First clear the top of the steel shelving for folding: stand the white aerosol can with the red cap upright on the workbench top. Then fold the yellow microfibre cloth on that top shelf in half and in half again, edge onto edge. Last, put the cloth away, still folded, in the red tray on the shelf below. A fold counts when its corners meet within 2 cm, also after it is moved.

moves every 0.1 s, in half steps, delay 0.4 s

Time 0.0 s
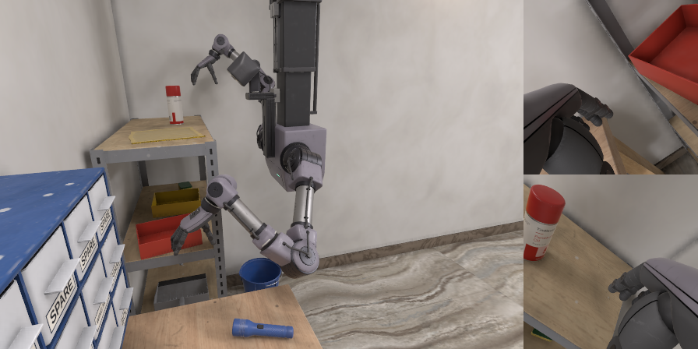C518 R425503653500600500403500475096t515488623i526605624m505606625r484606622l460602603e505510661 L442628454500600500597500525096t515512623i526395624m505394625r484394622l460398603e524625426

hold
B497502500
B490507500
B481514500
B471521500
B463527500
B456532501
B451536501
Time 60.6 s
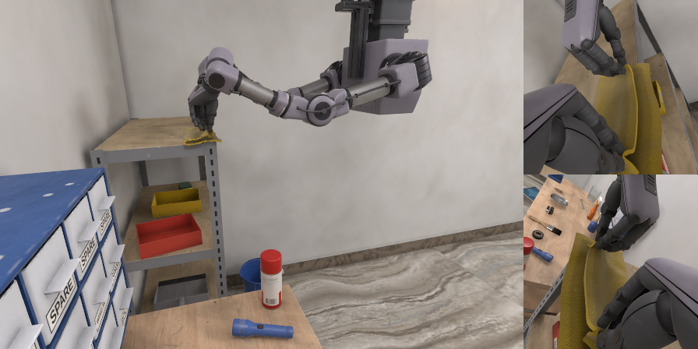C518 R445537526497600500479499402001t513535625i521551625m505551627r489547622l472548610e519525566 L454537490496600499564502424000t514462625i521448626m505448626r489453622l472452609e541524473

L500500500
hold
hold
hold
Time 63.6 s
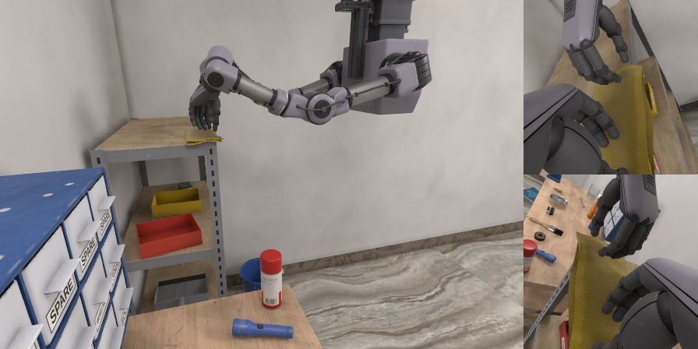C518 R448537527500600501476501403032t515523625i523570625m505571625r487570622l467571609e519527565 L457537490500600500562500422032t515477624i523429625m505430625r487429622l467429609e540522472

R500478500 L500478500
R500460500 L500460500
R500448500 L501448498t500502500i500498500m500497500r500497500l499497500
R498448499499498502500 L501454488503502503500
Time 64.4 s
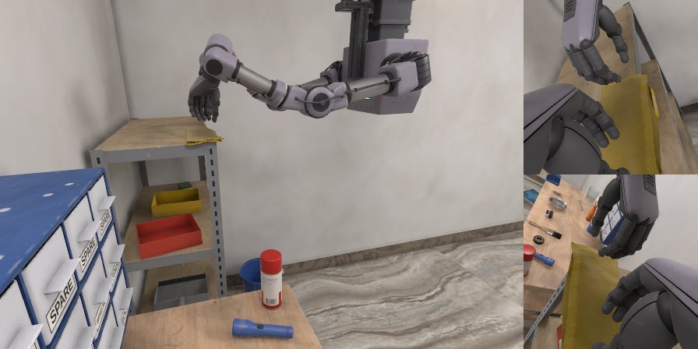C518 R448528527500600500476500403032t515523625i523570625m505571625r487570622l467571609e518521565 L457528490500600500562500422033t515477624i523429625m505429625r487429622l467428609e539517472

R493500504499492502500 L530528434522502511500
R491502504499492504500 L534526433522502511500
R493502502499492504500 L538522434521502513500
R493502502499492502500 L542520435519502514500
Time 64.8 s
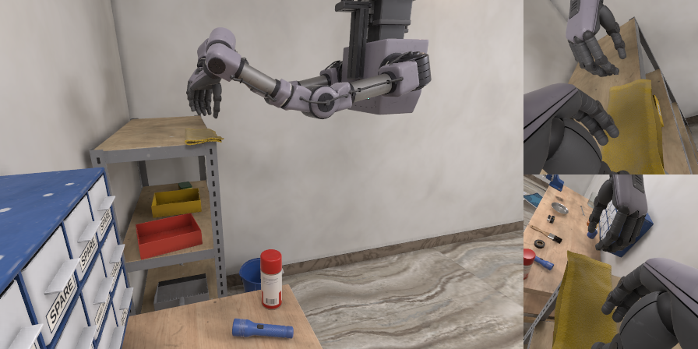C518 R447523527499600499480499402032t515523625i523570625m505571625r487570622l467571609e516516566 L459526482495599510561511421039t515480624i523426625m505426625r487426622l466425609e542519465

R493502504499492502500 L544518434517502513500
R493502504499492504500 L548514437517502513500
R493500504497492503500 L551512440517502513500
R493500504498492501500 L555508441515500513500
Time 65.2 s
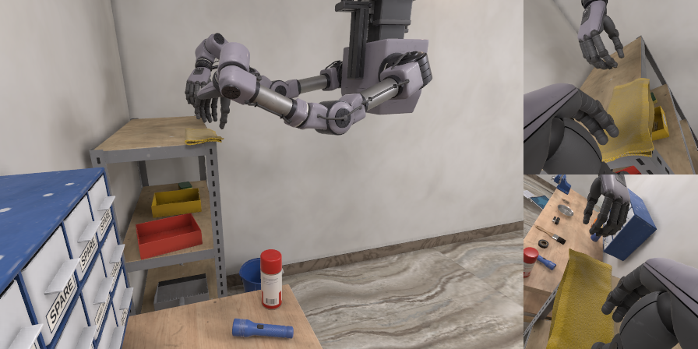C518 R445523528497600499486498401032t515523625i523570625m505571625r487570622l467571609e515514567 L466531469487596526558529424039t515480624i523426625m505426625r487425622l466425609e550529454

R493500504499494502500 L554504445513500512500
R493502502499494504500 L555500447513502514500
R495502503497494503500 L553500453511502514500
R495500503498494501500 L539498466508500509500
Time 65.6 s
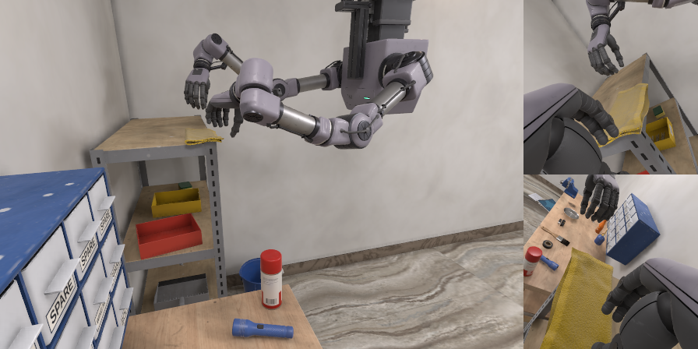C518 R444523529495600497493497400032t515523625i523570625m505571625r487570622l467571609e514512569 L476534456477590538553544428039t515480624i523426625m505426625r487425622l466425609e562537444

L525498478505500504500
L514498489503502503500
hold
hold
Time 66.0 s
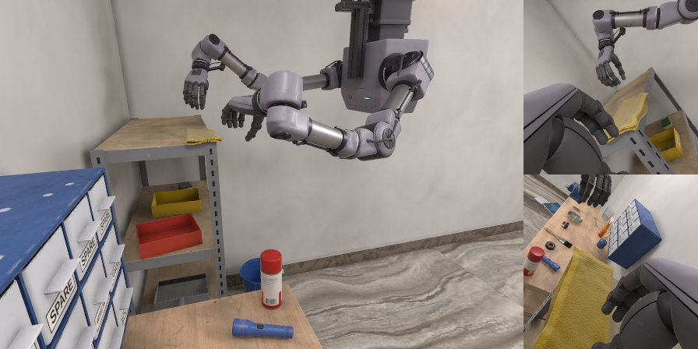C518 R442523529493600496498495400032t515523625i523570625m505571625r487570622l467571609e513511570 L488534445468583546547556432039t515480624i523426625m505426625r487425622l466425609e574542435

hold
B500500499
B502503491
B506509476
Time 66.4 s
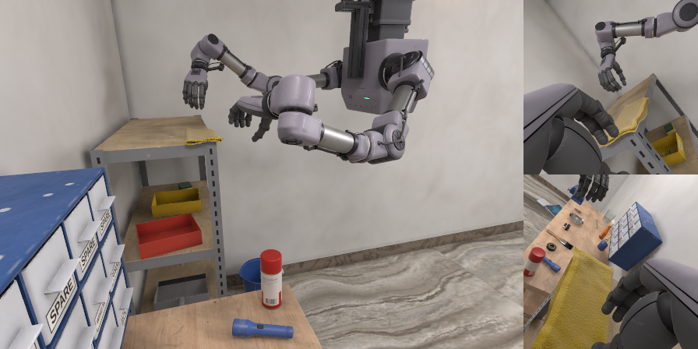C518 R442523530493600495499495400032t515523625i523570625m505571625r487570622l467571609e513510570 L491533442466581549545559433039t515480624i523426625m505426625r487425622l466425609e577543433

L498500499 B510515458
B514519444
B516521436
B516522435
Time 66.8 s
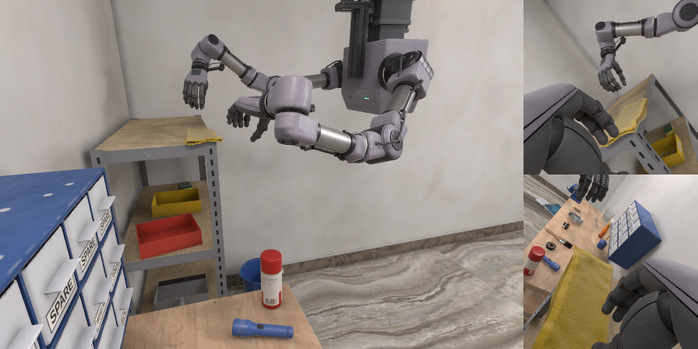C518 R441523532493600495497495400032t515523625i523570625m505571625r487570622l467571609e513510571 L489533443467581549544559432039t515480624i523426625m505426625r487425622l466425609e576543433

B515522438
B514519445
B511514457
B506509474
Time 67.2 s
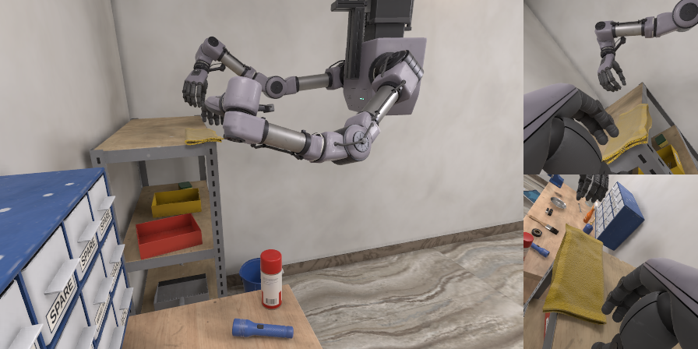C518 R436523552492600496480495402032t515523625i523570625m505571625r487571622l467571609e514510578 L469533457476581554532559426039t515480624i523426625m505426625r487425622l466425609e555543432

hold
hold
hold
hold
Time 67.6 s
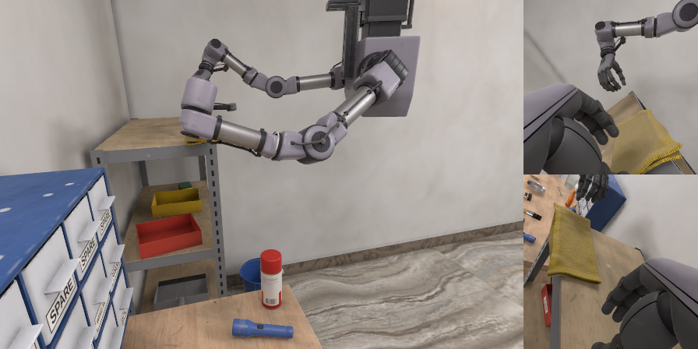C518 R435523571492600497466495406032t515523625i523570625m505571625r487570622l467571609e516510585 L453533472485581557520559422039t515480624i523426625m505426625r487425622l466425609e532543435

hold
L499508498504500501500t500501500i500499500m500499500r500499500l500499500
L499520498510500503500t500502500i500498500m500498500r500498500l500498500
L497536495518500503500t500503500i500497500
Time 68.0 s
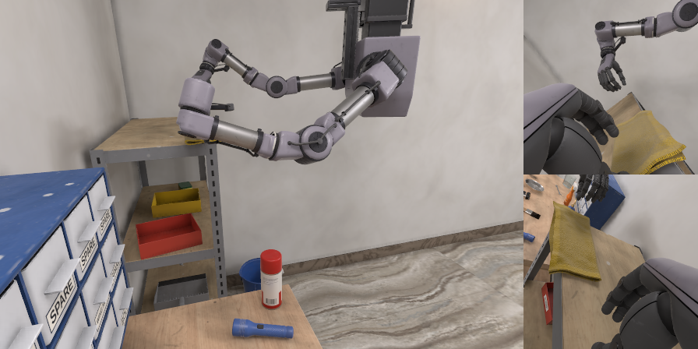C518 R436523572492600498465495406032t515523625i523570625m505571625r487570622l467571609e516510586 L452533472485581557520559422039t515480624i523426625m505426625r487425622l466425609e530543435

L495548494524500505500l500498500
L494554500525500507500t500503500i500498500m500498500r500498500l500498500
L493550508521500506500
L492538521513500504500
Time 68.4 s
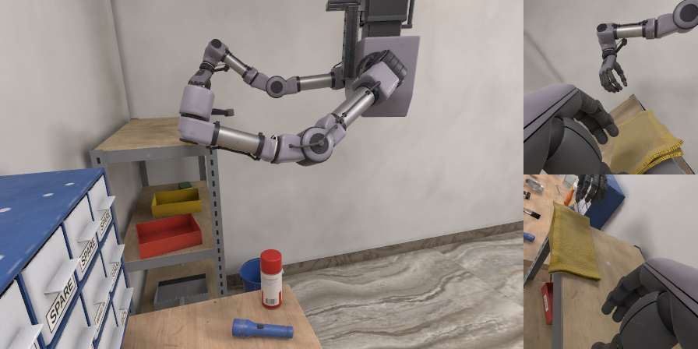C518 R436523572492600498465495406032t515523625i523570625m505571625r487570622l467571609e516510586 L452536472484578561519563425042t515481624i523425625m505424625r487424622l466424609e531544435

L491526531
L490514533502500501500
L490506533
L493502525
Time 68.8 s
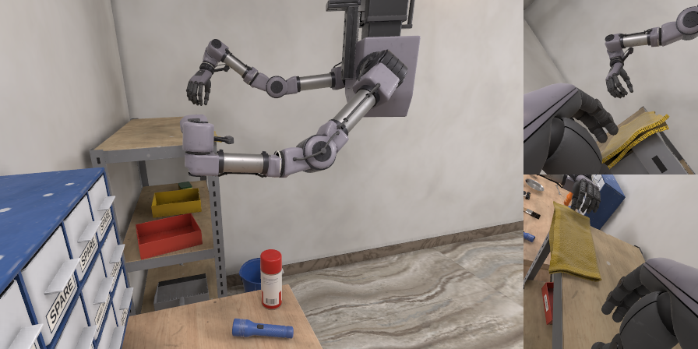C518 R436523572492600498465495406032t515523625i523570625m505571625r487570622l467571609e516510586 L451546473481566573516575436047t515484624i523423625m505422625r486422622l465422609e534550438

L496500515t500498500i500501500m500501500r500502500l500501500
L499498504t500494500i500504500m500505500r500505500l501504500
L501496498r500505500
L501498496t500495500i500504500m500504500r500506500l501504500
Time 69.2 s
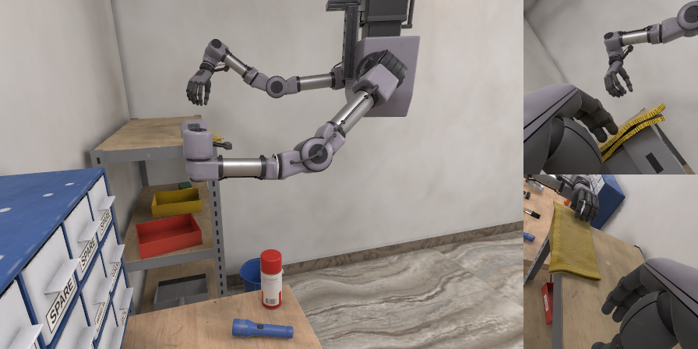C518 R436523572492600498465495406032t515523625i523570625m505571625r487570622l467571609e516510586 L449549480481564574516577438047t515485624i523422625m505422625r486422622l465422609e533552442

L501498496t500496500i500504500m500504500r501506500l501504500
L502498494t500496500m500504500r501506500l501505500
L502498494i500503500m500504500r501506500l501504500
L501498496t500496500i500504500m500504500r501506500l501505500
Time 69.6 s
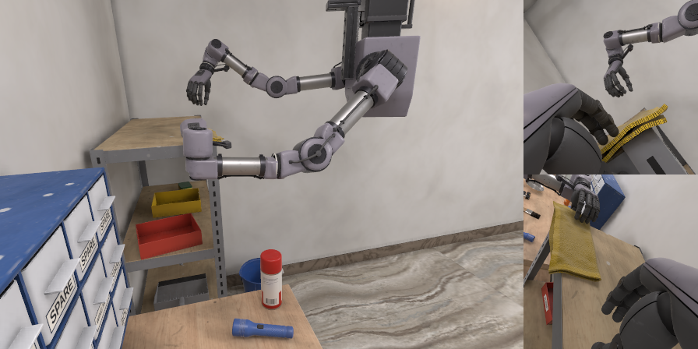C518 R436523572492600498465495406032t515523625i523570625m505571625r487570622l467571609e516510586 L448549481481564574516577438038t515480624i523426625m505426625r487427622l466425609e533552443

L501498496t500496500m500504500r501506500l501505500
L501496496t500496500i500503500m500504500r501506500l501505500
L501496496t500496500i500503500m500504500r501506500l501505500
L501498496t500496500i500503500m500504500r501506499l501505500
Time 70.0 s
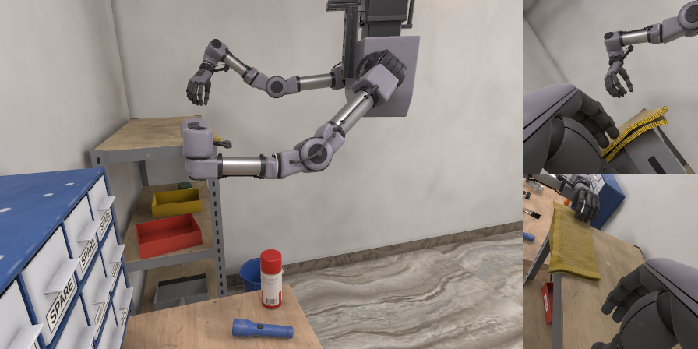C518 R436523572492600498465495406032t515523625i523570625m505571625r487571622l467571609e516510586 L449548480481564574516577438030t515476624i523430625m505431625r488434622l467430609e533552443

L501498496t500496500i500503500m500504500r501506499l501505500
L501498496t500496500i500503500m500504500r501506499l501506500
L501498496t500496500i500503500m500504500r500505500l501506500
L501500496t500496500i500504500m500505500r500505500l501506500
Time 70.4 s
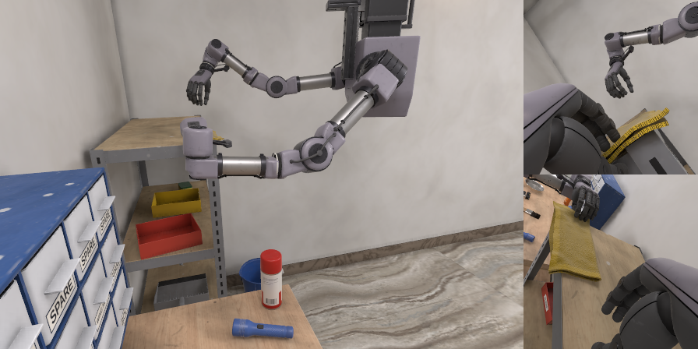C518 R436523572492600498465495406032t515523625i523570625m505571625r487570622l467571609e516510586 L449548479481564574516577438021t515471624i522434625m505436625r488441622l469437609e533552442

L501502496t500495500m500505500r500505500l501506500
L501504498t500495500i500504500m500505500r501506500l501506500
Lt500495500i500504500m500505500l501506500
Lt500495500i500504500m500506499
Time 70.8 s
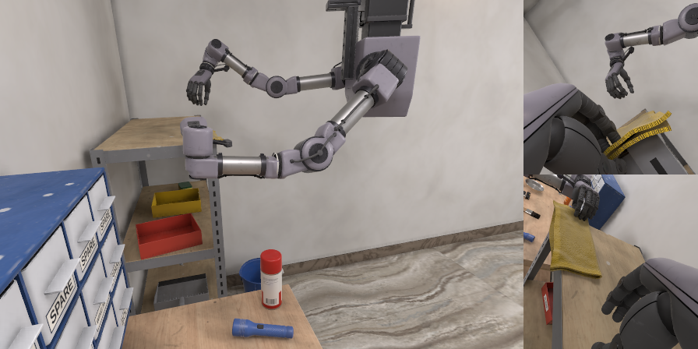C518 R436523572492600498465495406032t515523625i523570625m505571625r487570622l467571609e516510586 L449547478481564574516577438012t515466624i522437625m505441625r489447622l470444610e533552442

Lt500494500i500505500m500507499
L500500500t501492500i499505500m500503499
L502496501i499506499
L502490501t501496498i499508499m500502498
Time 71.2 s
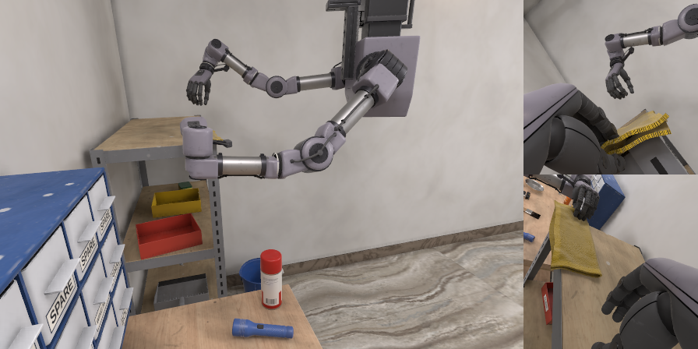C518 R436523572492600498465495406032t515523625i523570625m505571625r487571622l467571609e516510586 L449547478480564574515577438005t514463625i521441625m505444626r489450623l471451610e533552441

L501484498i499509499
L499482498t501487497i499506498m500505498r500501499l500499500
L500486500t502480495i499507497m500506498r500501499
Lt503475492i499508495m500507497r500501499
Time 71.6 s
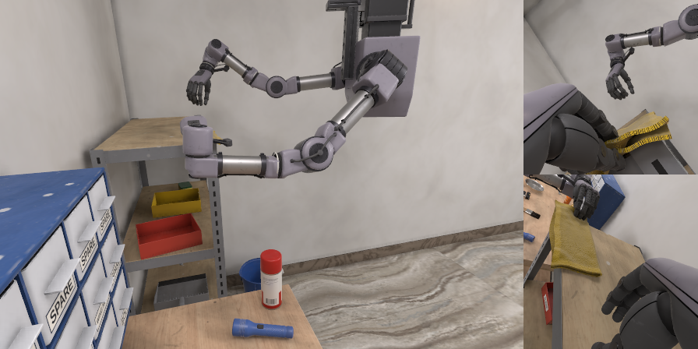C518 R436523572492600498465495406032t515523625i523570625m505571625r487570622l467571609e516510586 L449546478481564574516577438003t514461626i521442627m505444627r489452623l472452610e533552441

L500498500t503475492i499510496m500508497r500502499
hold
Li499513495
Lm500509496
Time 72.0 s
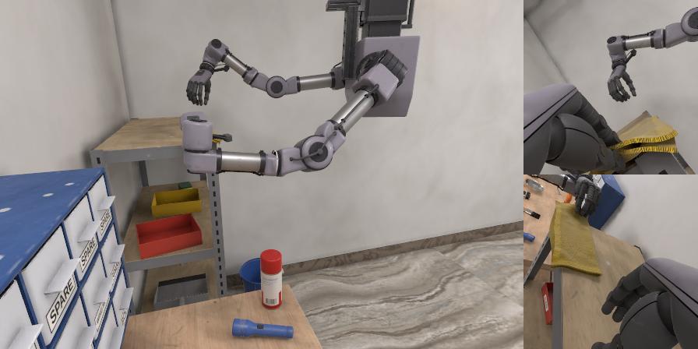C518 R436523572492600498465495406032t515523625i523570625m505571625r487570622l467571609e516510586 L449543478481564574516577438001t514462626i521445627m505445627r489453622l472451610e533551441

hold
L498494508494500498500
L497486516488502497500
L493472529481504494500
L490464541473504494500
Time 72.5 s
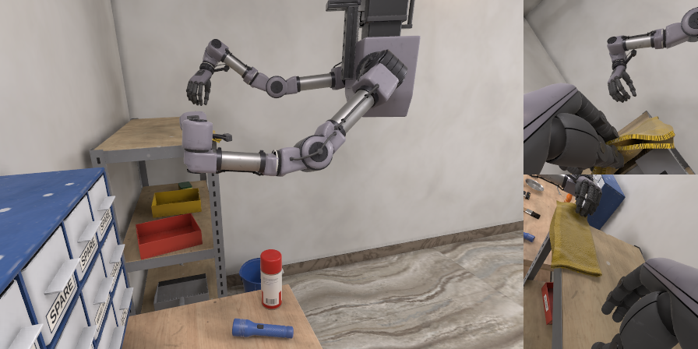C518 R436523572492600498465495406032t515523625i523570625m505571625r487570622l467571609e516510586 L449543478481564574516577438000t514458626i521442627m505444627r489455621l472451610e533551441

L489460545469502493500
L490458547467502492500
L490458547465502492500
L489462545467502492500
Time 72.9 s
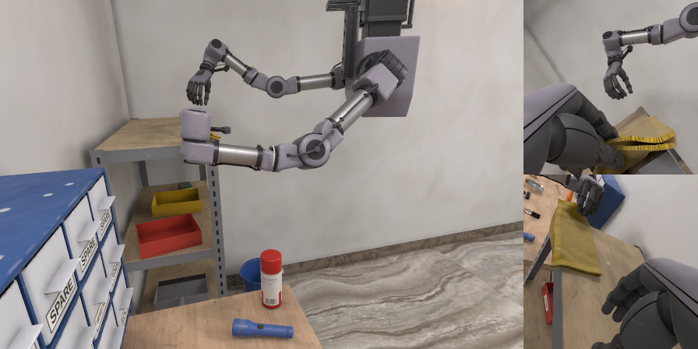C518 R436523572492600498465495406032t515523625i523570625m505571625r487570622l467571609e516510586 L449540481483571569517571431000t514459626i521442627m505444627r489455621l472451610e530548442

L490466543467502492500
L491468545466500494500
L490474547466500494500
L490482549465500492500
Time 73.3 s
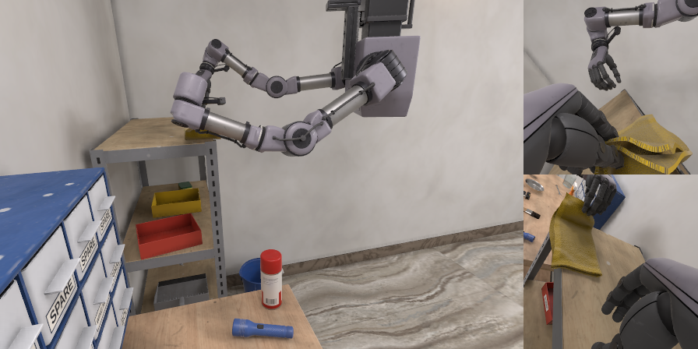C518 R436523572492600498465495406032t515523625i523570625m505571625r487570622l467571609e516510586 L447532490489586549519551416000t514459626i521443627m505444627r489455621l472451610e521540449

L489490551467500492500
L489498551468500495500
L490510549470500495500
L490516549471500493500
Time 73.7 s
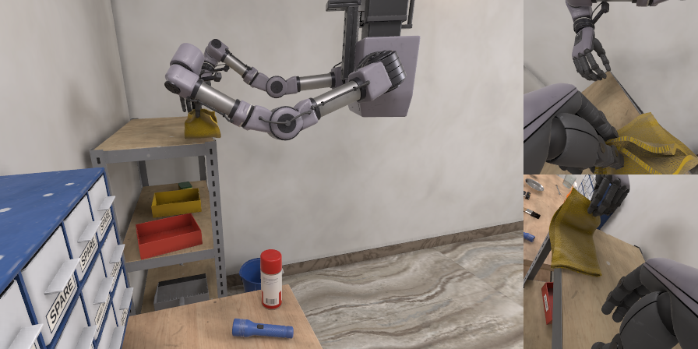C518 R436523572492600498465495406032t515523625i523570625m505571625r487570622l467571609e516510586 L445526499494596526520527406000t514459626i521443627m505444627r489455621l472451610e513530459

L491522543476500495500
L492524541480500498500
L492528535486500498500
L493528531490500499500
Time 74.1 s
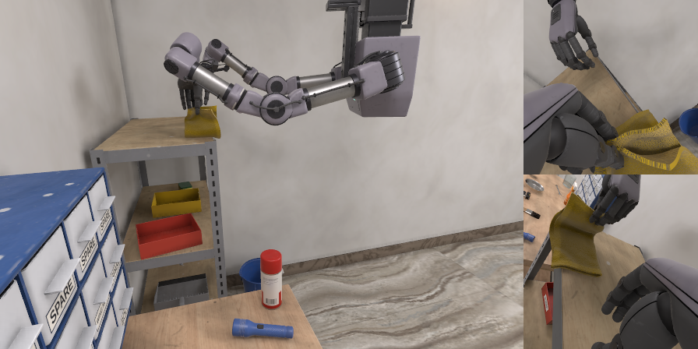C518 R436523572492600498465495406032t515523625i523570625m505571625r487570622l467571609e516510586 L442526509500600502521502402000t514459626i521443627m505445627r489455621l472451610e508521471

L495526524
L496524522498500499500
L496518515498500499500
L497512510498500499500
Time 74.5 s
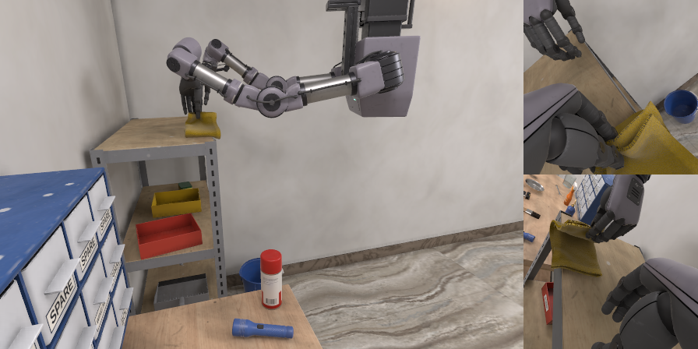C518 R436523572492600498465495406032t515523625i523570625m505571625r487570622l467571609e516510586 L441531518503599487521486403000t514459626i521443627m505445627r489455621l472451610e507517481

L498506506
L499502502
hold
hold
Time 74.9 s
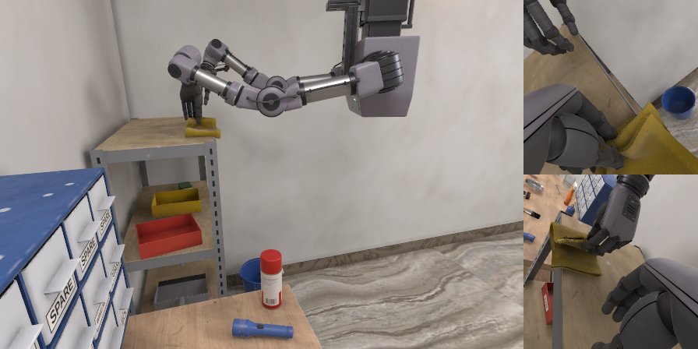C518 R436523572492600498465495406032t515523625i523570625m505571625r487570622l467571609e516510586 L440536522504599484521483404000t514459626i521443627m505445627r489455621l472451610e508517484

L499502502
L498502506
L499504512
L498504514
L499506512
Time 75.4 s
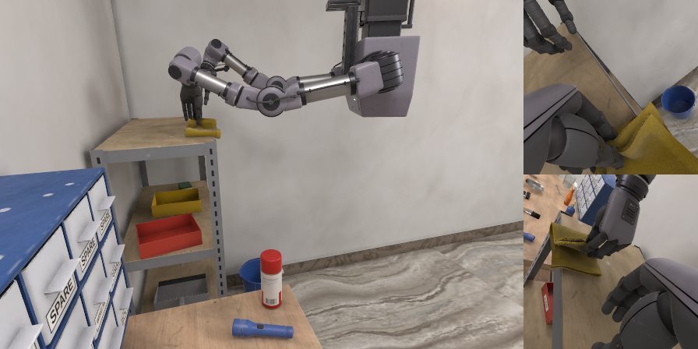C518 R436523572492600498465495406032t515523625i523570625m505571625r487570622l467571609e516510586 L439537523504599483521483404000t514459626i521443627m505445627r489455621l472451610e508517484

L497502510t503478493i499512496
L498500508t502488496i500505498m500502498r499493501l499494501
L498498508t501507499i501492499m500490499r499485502l496483501
L498496508t501520499i502484499m500482499r498476501l495474500
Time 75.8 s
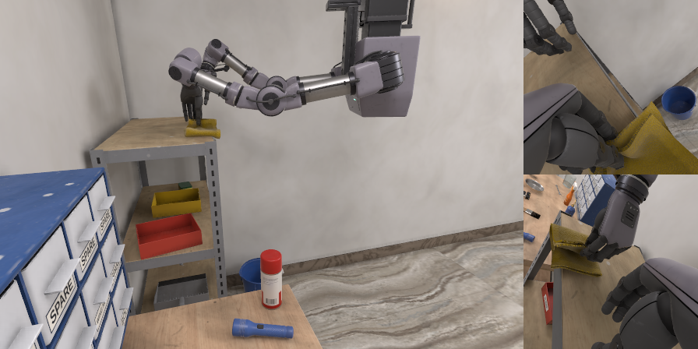C518 R436523572492600498465495406032t515523625i523570625m505571625r487570622l467571609e516510586 L439538525504599483521483404000t514459626i521443627m505445627r489455621l472451610e508517486

L500496508t501523498i502483499m500483499l496483499
L500496506r499490499l498493499
L498496506t500507499r499492500l499496499
L498496506i500499500
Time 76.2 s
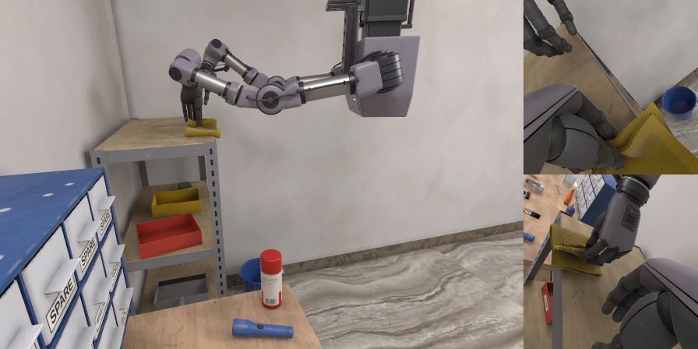C518 R436523572492600498465495406032t515523625i523570625m505571625r487570622l467571609e516510586 L439538527504599483521483404002t514459626i521442626m505442626r489449622l470445611e508516487

L498496508
L498498508
L498496506
L498496506
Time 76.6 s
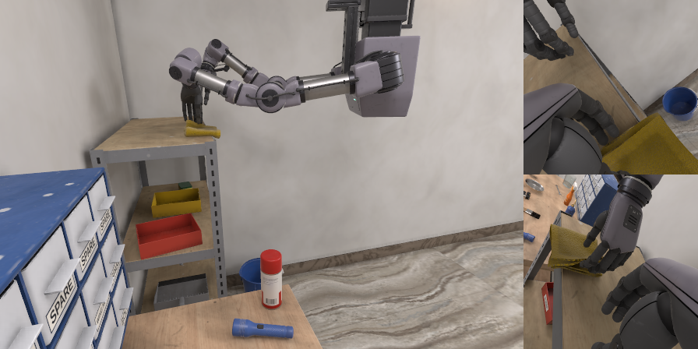C518 R436523572492600498465495406032t515523625i523570625m505571625r487570622l467571609e516510586 L438537528504599483521483404041t515481624i523425625m505425625r487430622l467428610e507514488

L498494506
L499490504502500501500
L499482502506500502500
L500468500512500503500
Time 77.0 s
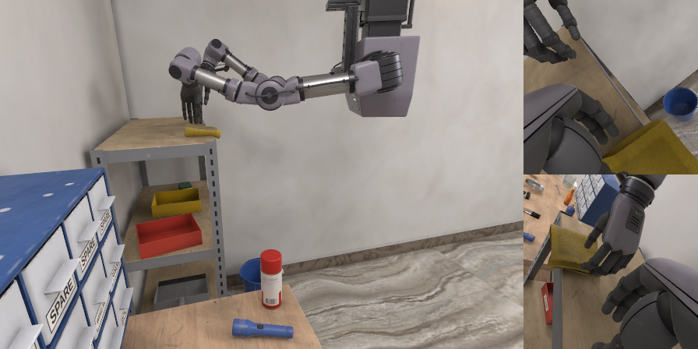C518 R436523572492600498465495406032t515523625i523570625m505571625r487570622l467571609e516510586 L438537530504599483521483404041t515481624i523425625m505425625r487426622l466425609e507513488

L501456496516498503500
L499454481518494501500
L498458464517490499500
L499468439516484494500
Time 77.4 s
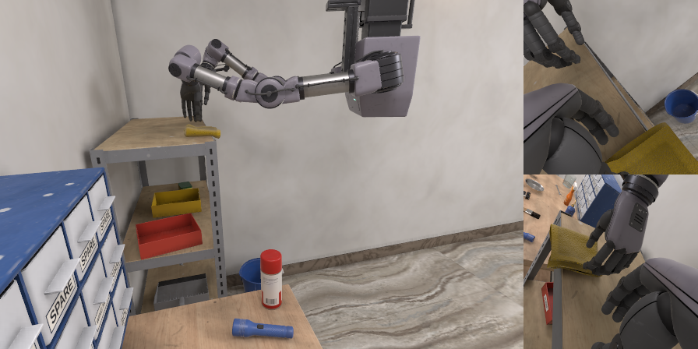C518 R436523572492600498465495406032t515523625i523570625m505571625r487570622l467571609e516510586 L438534531503599485521485403041t515481624i523425625m505425625r487426622l466425609e507511488

L501476419517478492500
L507478406515474490500
L512478408513476491500
L518476411514476494500
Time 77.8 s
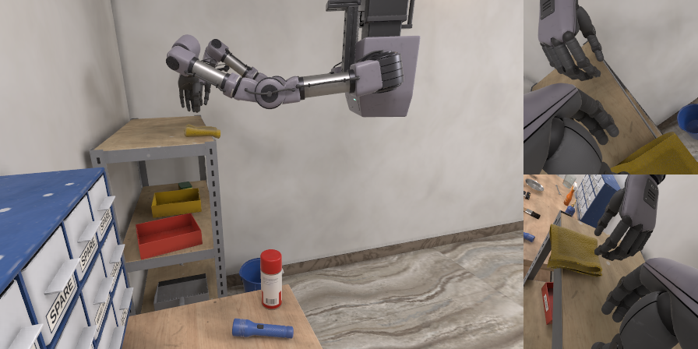C518 R436523572492600498465495406032t515523625i523570625m505571625r487570622l467571609e516510586 L438525527502600497525497403041t515481624i523425625m505425625r487426622l466425609e506511483

L523474413514476494500
L530470417512476495500
L536470425511478499500
L544470436511480505500
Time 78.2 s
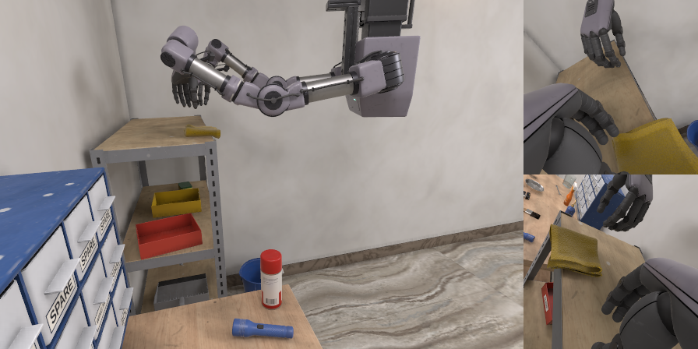C518 R436523572492600498465495406032t515523625i523570625m505571625r487570622l467571609e516510586 L439519509507599510542506409041t515481624i523425625m505425625r487426622l466425609e507517470

L550470442512480510500
L558472450511482514500
L564476458511486518500
L565484469508492521500
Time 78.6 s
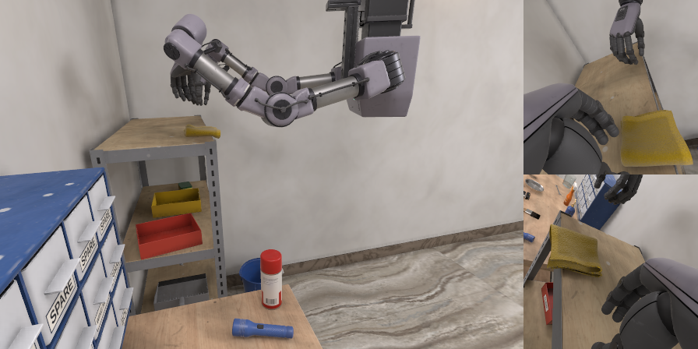C518 R436523572492600498465495406032t515523625i523570625m505571625r487570622l467571609e516510586 L446513492506598521557513419041t515481624i523425625m505425625r487426622l466425609e511523455

L567488478506496523500
L567494486504500522500
L565496490505504520500
L552498494502504513500
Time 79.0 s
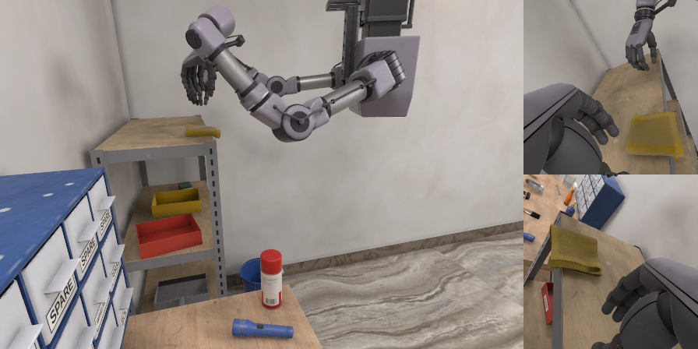C518 R436523572492600498465495406032t515523625i523570625m505571625r487570622l467571609e516510586 L457507481492595529565527429041t515481624i523425625m505425625r487426622l466425609e521531439

L536500498502504509500
L518500501
hold
L498500499
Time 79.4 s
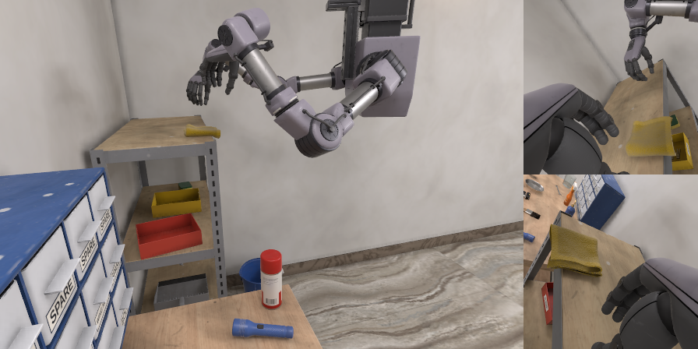C518 R436523572492600498465495406032t515523625i523570625m505571625r487570622l467571609e516510586 L472505478476592532560540431041t515481624i523425625m505425625r487426622l466425609e535535422

hold
hold
hold
R500500513498508501500t500497500i500503500m500503500r500503500l499503500
